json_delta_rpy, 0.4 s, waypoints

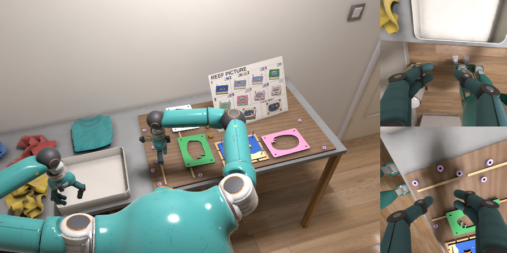R 462 -63 114, 3 -2 -100, 97 -26 3, 39, tips 0 -29 145, 12 27 146, -12 27 147. L 306 308 186, 0 0 -100, 0 -100 0, 38, tips 0 28 145, 12 -27 147, -12 -27 147. Base. Camera -429 10 1174, 69 -16 -71, -26 -96 -4

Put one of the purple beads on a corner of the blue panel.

{"right": {"position": {"x": -1.3, "y": 49.0, "z": -45.1}, "rotation": {"roll": 0.4, "pitch": -0.3, "yaw": 0.5}, "thumb": {"thumb_x": 0.0, "thumb_y": -0.1, "thumb_z": 0.0}, "index": {"index_x": 0.0, "index_y": 0.1, "index_z": -0.1}, "middle": {"middle_x": 0.0, "middle_y": 0.1, "middle_z": -0.1}}, "left": {"position": {"x": -0.2, "y": 0.2, "z": -0.5}, "rotation": {"roll": 0.1, "pitch": 0.2, "yaw": 0.0}, "thumb": {"thumb_x": 0.0, "thumb_y": 0.3, "thumb_z": 0.1}, "index": {"index_x": 0.0, "index_y": 0.1, "index_z": -0.6}, "middle": {"middle_x": 0.0, "middle_y": 0.1, "middle_z": -0.6}}, "base": {"forward": 0.1, "left": -0.4, "turn_left": 0.0}}
